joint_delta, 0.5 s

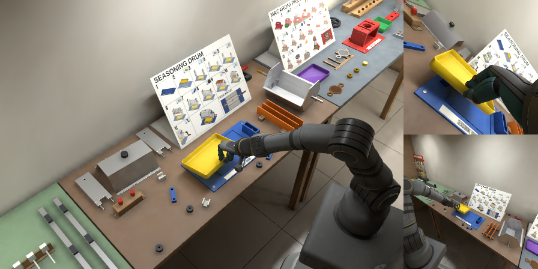R joints -54 27 -53 123 -38 -3 66, 524 6 93, 15 -4 -99, 95 -27 15, 0, tips 12 34 104, 21 43 106, 5 44 106. Torso joints 520. Base. Camera 156 787 1116, 35 -60 -72, -87 -50 -1

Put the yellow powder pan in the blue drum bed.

R614596468550515292451501t505528485i495483491m498484489
